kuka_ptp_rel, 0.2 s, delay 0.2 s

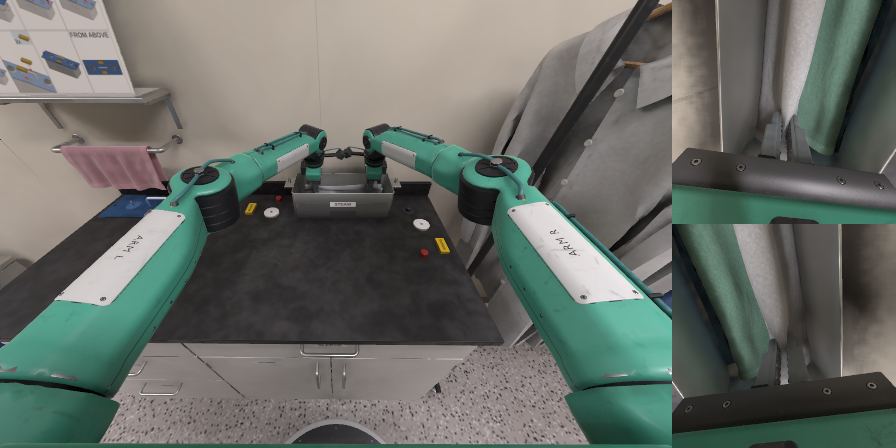R joints 94 6 -108 34 100 -71 -61, 865 -125 83, 25 0 -97, 97 -1 25, 9. L joints 91 1 -98 30 90 -75 -61, 860 75 81, 24 1 -97, -97 1 -24, 8. Torso joints 590. Base. Head 0 41. Camera 142 0 538, 75 0 -66, 0 -100 0

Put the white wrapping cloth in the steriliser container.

R: PTP_REL {A1 0.02, A2 0.51, A3 0.18, A4 1.24, A5 0.48, A6 -1.41, A7 0.51}
R: GRIP(6.0)
L: PTP_REL {A1 0.19, A2 0.97, A3 -0.74, A4 2.15, A5 1.20, A6 -0.89, A7 0.90}
L: GRIP(4.4)
SET_torso({t1 -1.9})
